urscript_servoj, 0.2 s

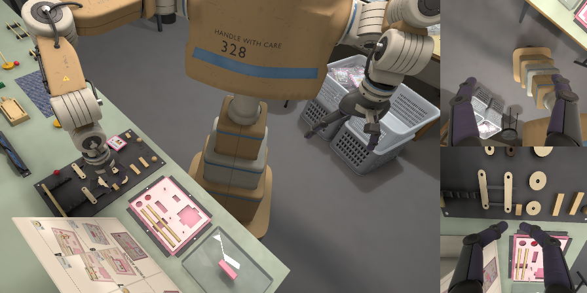R joints 92 40 -113 85 -68 3 -11, 423 -337 56, 0 0 -100, -83 55 0, 19, tips 0 -18 146, 0 18 147. L joints 143 33 -117 129 -66 35 -87, 299 232 290, 0 0 -100, 0 -100 0, 126, tips 0 75 146, 0 -74 147. Torso joints 531. Base. Camera 748 -13 757, -61 -5 -79, -18 98 8
servoj([1.6104, 0.6915, -1.9705, 1.4901, -1.1823, 0.0458, -0.1834]) # right
rq_move(217) # right
set_thumb([0.000, -0.018, 0.146]) # right
set_index([0.000, 0.018, 0.147]) # right
servoj([2.4905, 0.5768, -2.0502, 2.2465, -1.1464, 0.6097, -1.5236]) # left
rq_move(0) # left
set_thumb([0.000, 0.075, 0.146]) # left
set_index([0.000, -0.074, 0.147]) # left
set_torso([0.531])
set_base([0.000, 0.000, 0.0000])

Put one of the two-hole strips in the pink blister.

servoj([1.6163, 0.7905, -1.9861, 1.5130, -1.1764, 0.0430, -0.2618]) # right
set_index([0.000, 0.017, 0.147]) # right
servoj([2.4899, 0.5755, -2.0508, 2.2454, -1.1467, 0.6090, -1.5243]) # left
set_base([0.000, 0.000, -0.0003])
